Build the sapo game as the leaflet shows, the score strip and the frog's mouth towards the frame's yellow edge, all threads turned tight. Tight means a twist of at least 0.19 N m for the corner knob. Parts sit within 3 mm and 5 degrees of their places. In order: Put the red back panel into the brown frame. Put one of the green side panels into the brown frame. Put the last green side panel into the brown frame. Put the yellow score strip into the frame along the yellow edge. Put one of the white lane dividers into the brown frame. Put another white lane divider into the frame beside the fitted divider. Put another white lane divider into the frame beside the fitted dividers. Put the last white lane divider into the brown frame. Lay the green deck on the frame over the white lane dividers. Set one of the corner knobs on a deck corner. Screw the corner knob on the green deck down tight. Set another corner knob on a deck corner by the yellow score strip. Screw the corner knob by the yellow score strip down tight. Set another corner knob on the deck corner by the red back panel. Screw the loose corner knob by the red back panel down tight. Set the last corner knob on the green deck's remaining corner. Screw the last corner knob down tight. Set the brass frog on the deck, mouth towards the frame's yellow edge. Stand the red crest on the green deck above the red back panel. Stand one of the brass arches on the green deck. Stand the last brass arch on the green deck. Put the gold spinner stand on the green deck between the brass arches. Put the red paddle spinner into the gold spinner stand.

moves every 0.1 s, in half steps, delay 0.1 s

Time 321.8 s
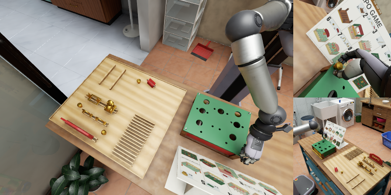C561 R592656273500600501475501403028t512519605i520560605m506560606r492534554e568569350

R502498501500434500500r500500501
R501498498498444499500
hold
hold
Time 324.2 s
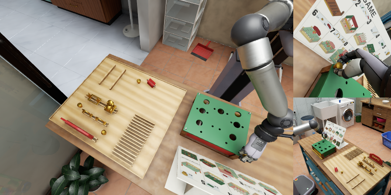C561 R592656273501600501435501424018t513523605i520554605m505554606r492534552e571570345

R499498504501632503500
R499498504501632503500r500500498
R499498504501632503500
R500498504502632501500t500514496i499496499r500501498
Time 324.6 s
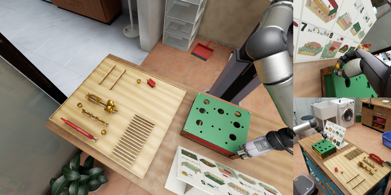C561 R591656273501600500401500484019t513522605i520553605m505554605r492534550e581573335

R500498504502632501500
R500498504500632500500
R502498505500632500500m501495498r500501499
R502498505500626500500
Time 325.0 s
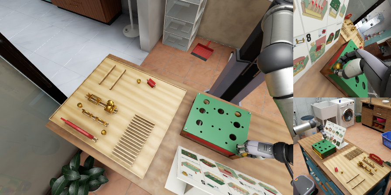C561 R591656273500600500415500552019t512522605i520553605m505554605r492535548e590580327

R502498505502594501500
hold
hold
hold
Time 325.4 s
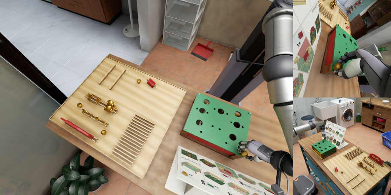C561 R591656273500600500449500586019t511522605i520553605m506554606r492536548e598588323

hold
hold
R501498503498482499500t501511497i500497499m499495498
R501498503498462499500t500504500i500499500m500498500
R501498503498426499500t500499500i500501500m500501500
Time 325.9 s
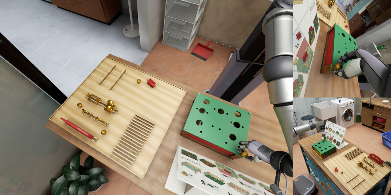C561 R591656273500600500449500586019t512522605i520553605m506554606r492536548e598588323

R501498503500394500500t499498500i500502500m501502500e449454527
R502498501500372500500t499497500i500504500m500504500
R502498501500362500500t499497500i500505500m500505500
R504498501500358500500
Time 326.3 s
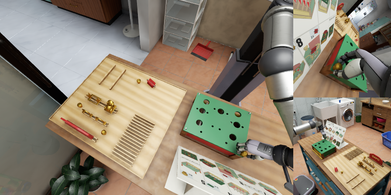C561 R591656273500600500421500561023t512519605i520554605m506556606r492536548e591582326

R504498501501358498500t500498499
R506498502501358498500
R506496502501358498500t500501500r500499503
R507496503498358499500t501502500r500499504
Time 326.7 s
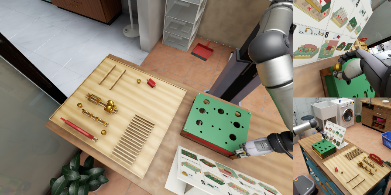C561 R591656273500600500402500481031t511517604i520559605m506560606r492536548e581574334

R507496503498358499500r500499505e430484580
R507498503498358499500r500499504e438492577
R506498502498360499500r500499504e449492570
R504498501498380499500
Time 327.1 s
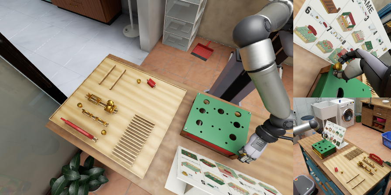C561 R591656273500600501442501418029t512518605i520559605m506560606r492534553e571570345

R502498501498404499500
R502498501498424499500
R502498501498434499500e516466493
R503496499498446499500e520468488
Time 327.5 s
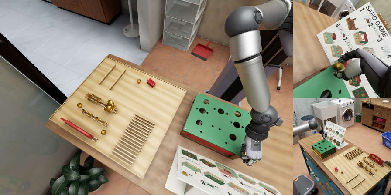C561 R592656273500600501497501400029t512518605i520559605m506560606r492534555e567567351

hold
R499494497497482501500
R501496498
hold
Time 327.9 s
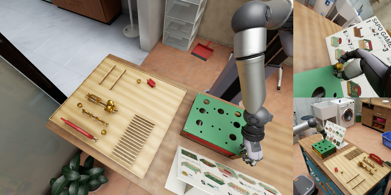C561 R592656273500600500520500402029t512518605i520559605m506560606r492534555e570563350

hold
hold
R502500501500504500500t500505500i500495500m499494500
R502500501500508500500
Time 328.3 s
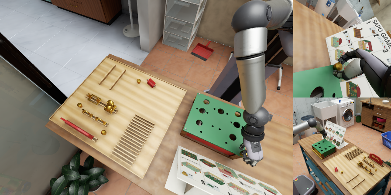C561 R592656273500600500521500402029t512518605i520559605m506560606r492534555e570563350

R503498503500516500500t500505500i500495500m500494499
R504498501500524500500t501500500i500494500m500494499
R504498501502544501500t501503499i500498499m500498499
R502498501500568500500t501507498i499497498m500496498r500500499
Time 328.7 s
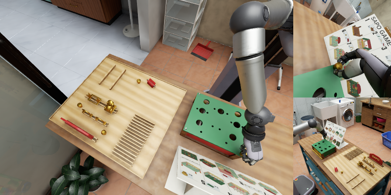C561 R592656273500600500513500401021t512521605i520554606m505555606r492534555e569564350

R499498502499594502500t502512497i499496498m500494497r500500497
R497498501499614502500
R497496501499626502500i499495499m499492498e526522454
R499496502499630504500t500510498r500500498
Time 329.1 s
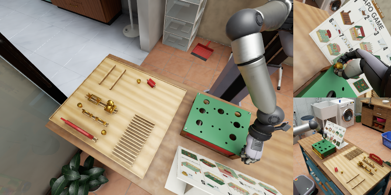C561 R592656273501600502465502406019t513523604i520554605m506555605r492534553e568569350

R499496502499632504500m500493498r500500498
R499498502499632504500r500500498
R500498504499632502500
R500498504499632502500t500512497m500495498r500500498
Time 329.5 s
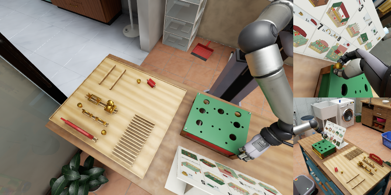C561 R591656273501600500413501451019t513522605i520553605m506554606r492534551e575571340

R503498503501632503500
R503498503501630503500
R503498503502630501500i499497499r500501498
R503498503500630500500
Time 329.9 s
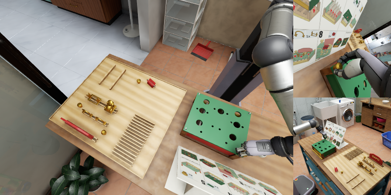C561 R591656273500600500402500520019t512522605i520553605m506554606r492534549e586576330

R503498503500630500500
R505498504502624501500
R505498504502592501500i500497499r500501500
hold
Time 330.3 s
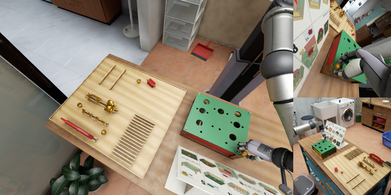C561 R591656273500600500437500578019t512522605i520553605m506554606r492535547e595585325

hold
hold
hold
hold
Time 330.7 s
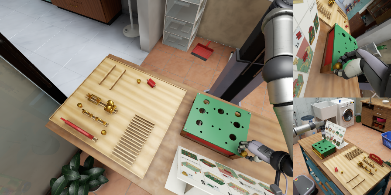C561 R591656273500600500450500587019t512523605i520553605m506554606r492535547e598588323

R504498501500482500500t501509498i499497499m499495498
R502498501500462500500t500503500i500499500m500498500
R502496501498426499500t500499500i500501500m500501500
R501496503498394499500t499498500i500502500m500502500
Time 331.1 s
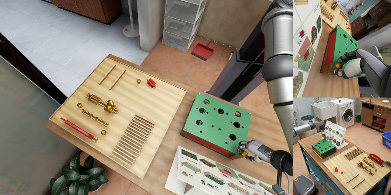C561 R591656273500600500442500581020t513522605i520554605m506555606r492535547e598588323

R501498503498372499500t499497500i500503500m500504500e438444534
R501498503500362500500t499497500i500503500
R502498501500358500500
R504498501500358500500
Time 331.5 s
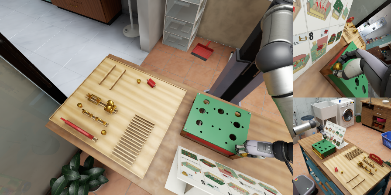C561 R591656273500600500404500529027t512519605i520557605m506558606r492535547e589580328

R506498502498358499500i500501500m500502500r500500501
R506498502498358499500r500499502e425468572
R506498502498358499500t500501500
R506496502500356500500m500500499r500499503
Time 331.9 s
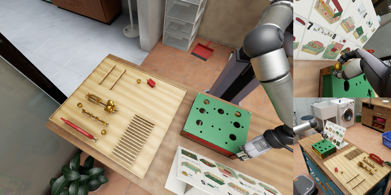C561 R591656273500600500411500454029t512518605i520558605m506560606r492535549e579572336

R506496502500356500500i500501500r500499504
R506496502500360500500r500499504
R504498501498382499500r500500503e467490552
R502498501498404499500r500500502
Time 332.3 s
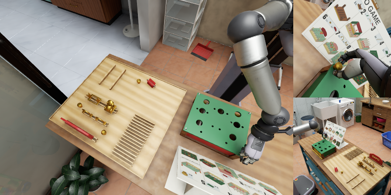C561 R592656273500600501468501405029t512519605i520559605m506560605r492534553e569569348

R502498501498424499500r500500502
R502498501499432497500e515466495
R503496499498446499500
Ri499500500
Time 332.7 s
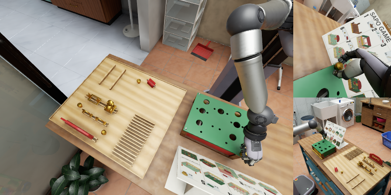C561 R592656274500600502511502401029t512519605i520559605m506560605r492534555e568566351

hold
hold
hold
hold
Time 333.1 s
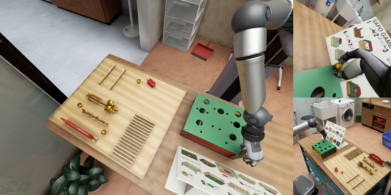C561 R592656273500600500521500402029t512519605i520560605m506560605r492534555e570564350

hold
R502498501500502500500t500506500i500496500m500495500
R502498501500506500500
R502498501500514500500t500506500i500496500m500495500
R502500501500524500500t500500499i500495500m500495500
R502500501500544500500m499500500
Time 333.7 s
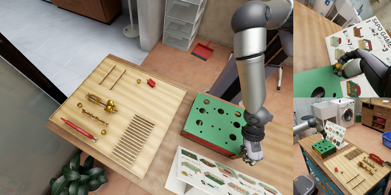C561 R592656273500600500518500402022t512522605i520556605m506556605r492534555e569564350

R502500501500568500500t501506499i500499500m499498499
R500498500499596502500t501511498i500499499m500497498r500500499
R498496499499616502500t502515497i499497499m500494498r500500497
R498496499497628501500i499495498m500493497e530520451
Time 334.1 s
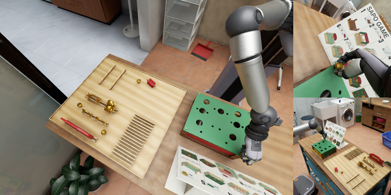C561 R592656273500600502488502401020t512523605i520555606m505556605r492534555e567568351

R499496497497634503500t502512497i499494498
R498496499499636504500r500500498
R500496500499630504500m500494498r500500498
R499496502499596502500
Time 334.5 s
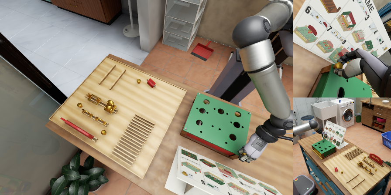C561 R592656273501600500427501431019t512523605i520554605m505555605r492534552e573571342

Rt503514496i499496499m500496499r500500498
hold
hold
Rt505514496r500501498
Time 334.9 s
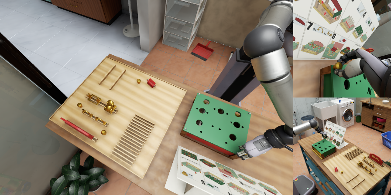C561 R592656273500600500406500466019t510523605i520554605m506554605r492534550e579572336

hold
Rt504510498i499497499m500496499
R500498500500496500500t501504500i500499500m500499500r500499501
R500498500500486500500t500499500i500501500m500501500
R502498501500452500500t500498500i500502500m500502500e473496526
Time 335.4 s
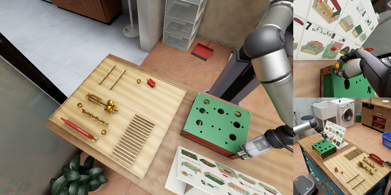C561 R591656273500600500406500466020t510522605i520554605m506554605r492534548e579573336

R503498499500416500500t500497500i500504500m500504500
R504496501500388500500t500497499i500505500m500505500
R504496501500374500500t502496499r500500503
R505496504500370500500m500503500r500500504e446492571
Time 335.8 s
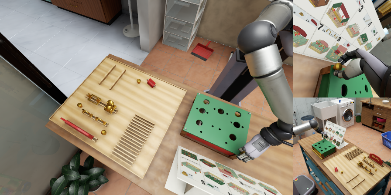C561 R591656272500600500423500437027t510519605i520558605m506558605r492533549e574571341

R507496505500372500500t502499500i500501500r500500504
R505496504498390499500i500501500r500500504
R506496502498412499500t501501500
R504496501498430499500
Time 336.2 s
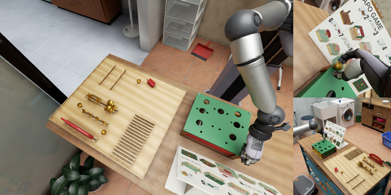C561 R592656273500600501479501402032t512516604i520560605m506561605r492533554e567569351

R504498501498440499500e516468493
R502496501498448499500e514474491
R500496500498464499500
hold
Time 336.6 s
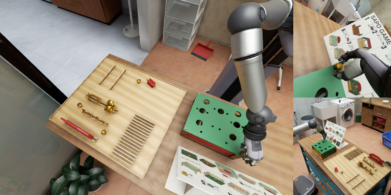C561 R592656273500600501515501401032t512517604i520561605m506561605r492533555e568565351

hold
hold
hold
hold
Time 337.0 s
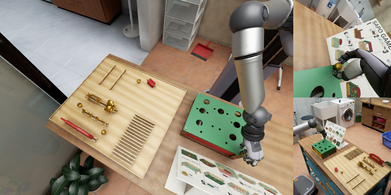C561 R592655273500600500523500403032t512517604i520561605m506561605r492533555e569564351

Rt500505500i500496500m500495500
hold
Ri500496500m500495500
Rt500504500i500496500m500495500
Ri500496500m499500500
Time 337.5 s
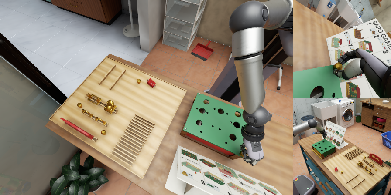C561 R592655273500600500523500403022t512522604i520556605m506556606r492533555e569564351

Rt500499500i500496500
Rt500502500i499500500m500497499
Rt501514496i499495498m500490497r500501499
Rt502523492i498490496m500487495r500500497
R502498501
R502498501500504500500t502522492i499490497m499487495r500500498
R502498501502520501500r500500498e500500500
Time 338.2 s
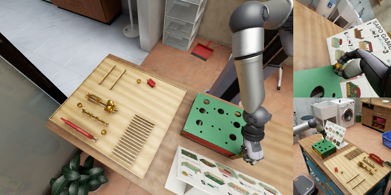C561 R592655273500600500523500403018t512524604i520554605m506555605r492534553e569564351

R502498501502534501500t503523492i498489497r500500498
R502498501500550500500t503523491m499486494r500500498
R500498500499562502500t503521492i498491497m500487494r500500498
R500498500497570501500t504524491i498490496m500486494r500500498
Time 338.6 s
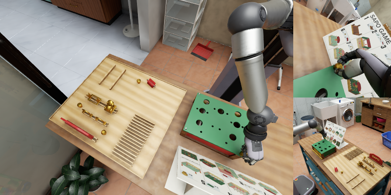C561 R592656273500600501506501400017t511524604i520553605m505555605r492534550e568565351

R498498499497574501500t505526489i498488496m500484493r500501498
R500498500497576501500t506529487i498487495m499482492
R500498500499578502500t507529487r500501499e515514473
R500498500499578502500t508529487r500501499
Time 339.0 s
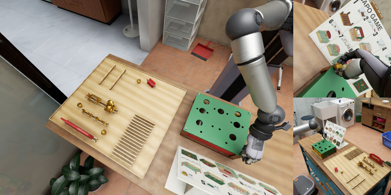C561 R592656273500600500468500405017t509525604i520552605m507556605r492535548e567569350

R498498499500578500500
R497498501500576500500t511530487r500501499
R497498501502576501500
R499498504502566501500
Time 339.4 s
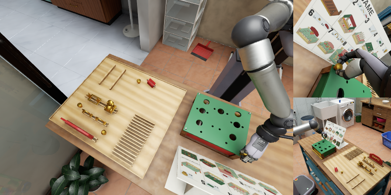C561 R592655272500600500433500426016t507525604i520551604m508556605r492536547e571571345

R499498504502546501500t514530486i497490496m496481491
hold
R499498504500512500500t517530486
Rm502483492
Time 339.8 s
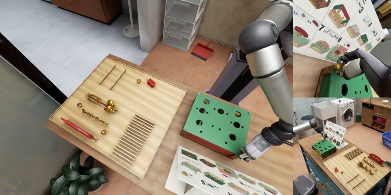C561 R592656272500600500418500443015t506525603i520551604m502555605r492536547e575571340

hold
Ri497487496
R503498499500498500500t508518494i498492497m499491496
R504498500500494500500t499502499i500498499m497499499
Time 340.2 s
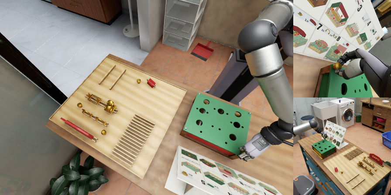C561 R591655273500600500417500444017t509525604i520553605m506554605r492536547e575571340

R504498500500474500500t498499500i500500499m497501500
R504498501500436500500t499498500i500502500m499503500
R504498501500402500500t500497500i500503500m499504500
R503498503500376500500t502494500i500506500m500506500r500499502e447494570
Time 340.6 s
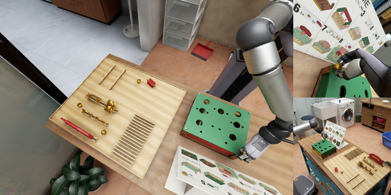C561 R592655273500600500429500430022t507522604i521555605m504556605r492536547e574571342

R503498503500372500500t504494500m501504500r500499504
R503498503500380500500t504497500r500498505
R505498504498390499500t503500501i499502501r500499505
R504496501498414499500t502501501m501500500r500499504
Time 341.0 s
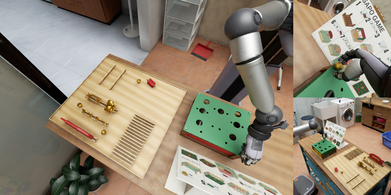C561 R592656273500600502486502401032t510516604i521560605m504561605r492534551e567569350

R501494498496446499500r500500503
hold
Rr500500501
hold
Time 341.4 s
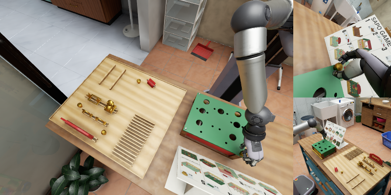C561 R592655273500600500517500401032t512517605i520561606m505561605r492534555e569564350

hold
hold
Rt501506500i500494500m500495500
hold
Rt501506500i500494500m500495500
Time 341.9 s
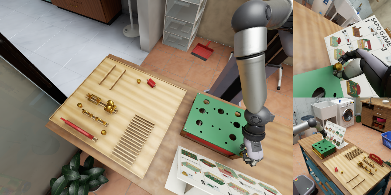C561 R592655273500600500517500401026t512520605i520558606m505559605r492534555e570563350

Ri500494500m500495500
Rt500500499i500494500m500499500
Rt501508498i500496499m500497499
Rt502521493i499492496m500492496r500500498
Rt503526491i498490496m500489495
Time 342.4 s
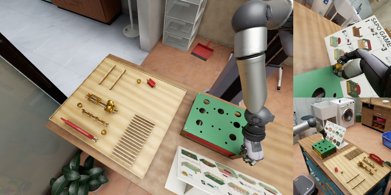C561 R592655273500600500517500401020t513522605i520553606m505555605r492534555e570563350

R504498501500510500500r500500497e488514508
R504498501500530500500t502523492e479530515
R503498499500550500500r500500498
R503498499499562502500t503524491i498489496m499488495r500500498
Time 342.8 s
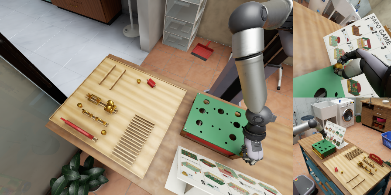C561 R592656273500600501509501400018t512524604i520553605m506556605r492534552e568565351

R501496498499566502500t505527489i498487495m499486494r500500498
R501496498499568502500t507528488i498487495m499485494r500500498
R498496499497568501500t510531486i498486495m499484493r500500498
R498496499497570501500r500501498
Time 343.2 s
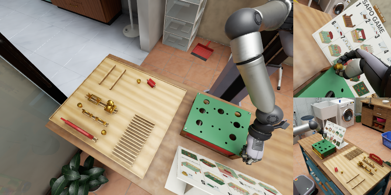C561 R592656273500600501475501403016t507525604i520551605m506556605r492534550e567569351

R498496499499558502500t513531486i497488495m498483492
R500496500500540500500t515531486r500501499
hold
R499496502t519530486m500482492r500501499
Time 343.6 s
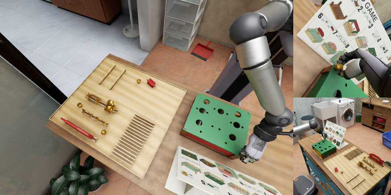C561 R592656272500600500449500414014t503526603i520550604m504556605r492535548e570570347

hold
Rt521531485
hold
Rt512517495i498494498m499490496
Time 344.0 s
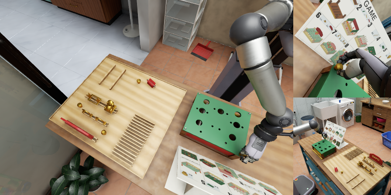C561 R592656273500600500448500415015t504526603i521550604m506556605r492536547e570570346

Rt496500499i500499500m500499500
Rt488496500i501502500m500501500
Rt488494500i501504500m501502500
Rt492497499i500505500m500503499
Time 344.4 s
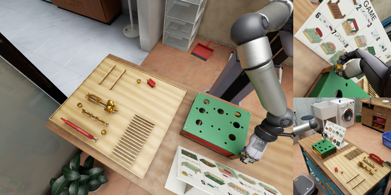C561 R592655272500600500447500415019t508523604i521551604m505559606r492536547e570570346

Rt499492499i500508500m500507499r500499502
Rt504490500i499513500m500509499r500499504
Rt507492501i499511501m500505500r500498505
Rt506496501i499506501m500501500r500499505
